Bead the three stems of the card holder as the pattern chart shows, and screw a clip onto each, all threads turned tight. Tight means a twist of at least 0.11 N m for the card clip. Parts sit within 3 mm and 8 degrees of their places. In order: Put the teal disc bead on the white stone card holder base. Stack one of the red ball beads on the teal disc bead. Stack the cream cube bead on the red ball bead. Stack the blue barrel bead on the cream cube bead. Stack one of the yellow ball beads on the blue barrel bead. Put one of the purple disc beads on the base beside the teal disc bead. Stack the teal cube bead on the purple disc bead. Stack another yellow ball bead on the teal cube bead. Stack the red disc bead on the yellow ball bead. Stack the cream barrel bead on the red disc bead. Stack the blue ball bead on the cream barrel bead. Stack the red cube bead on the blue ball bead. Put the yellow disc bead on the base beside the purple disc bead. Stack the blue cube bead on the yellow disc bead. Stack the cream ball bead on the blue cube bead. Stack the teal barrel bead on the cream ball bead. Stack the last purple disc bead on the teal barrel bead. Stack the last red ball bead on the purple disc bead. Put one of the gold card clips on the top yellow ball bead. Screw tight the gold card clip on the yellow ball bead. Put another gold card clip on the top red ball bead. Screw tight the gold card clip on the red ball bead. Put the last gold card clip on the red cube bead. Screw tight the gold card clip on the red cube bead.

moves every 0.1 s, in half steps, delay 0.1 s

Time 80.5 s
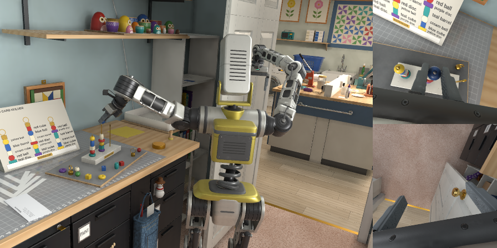C516 R602581725500600500400500501110e636544664 L399626673438575523535500594024e444564593

L498544500
L500556500
L500558500500500500514
L502538500
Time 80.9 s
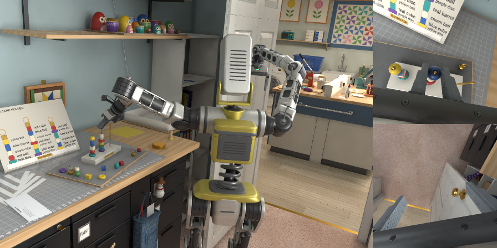C516 R602581725500600500400500501110e636544664 L398633674437574523535500594024e441566595

L502514500
hold
L500500500
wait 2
L528492485500490500500e505498493
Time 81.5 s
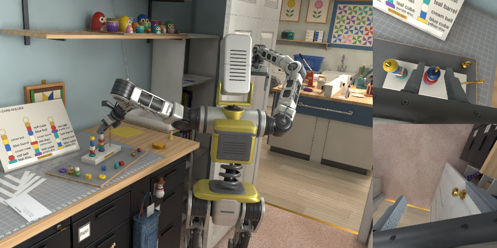C516 R602581725500600500400500501110e636544664 L398640674437574523535500594038e440567597

L558490469500476500500e505498493
L573510451500454500500e493508509
L572538439500436500495
L567558434500426500500
